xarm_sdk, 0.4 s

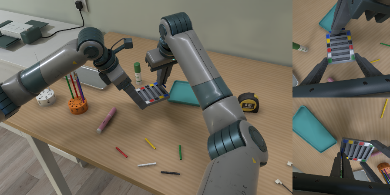R 759 76 116, 25 31 -92, -78 62 0, 4. L 680 135 90, 33 -26 -91, -62 -78 0, 93. Camera 86 -250 672, 66 39 -64, 44 -89 -8
right.set_servo_cartesian([759.0, 76.0, 115.9, -179.8, 23.7, -128.4])
right.set_gripper_position(29)
left.set_servo_cartesian([679.7, 134.6, 89.9, -179.9, -25.0, -38.6])
left.set_gripper_position(620)

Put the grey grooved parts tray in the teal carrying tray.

right.set_servo_cartesian([752.9, 77.4, 100.2, -180.6, 30.3, -129.3])
right.set_gripper_position(1)
left.set_servo_cartesian([679.7, 133.8, 90.1, -179.8, -25.0, -38.6])
left.set_gripper_position(552)
